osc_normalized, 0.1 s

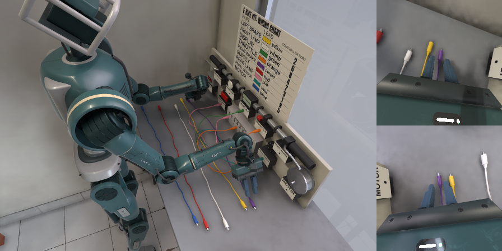R 498 -381 53, 0 -57 -82, -100 -2 1, 23. L 498 261 47, -7 58 -81, 99 11 -1, 23. Base. Camera 89 -765 908, 26 67 -70, 93 -36 0

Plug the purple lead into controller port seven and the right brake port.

[0.003, -0.004, -0.016, 0.003, 0.000, -0.006, 0.58, 0.000, 0.006, -0.005, -0.002, 0.002, 0.023, 0.58, 0.000, 0.000, 0.000]
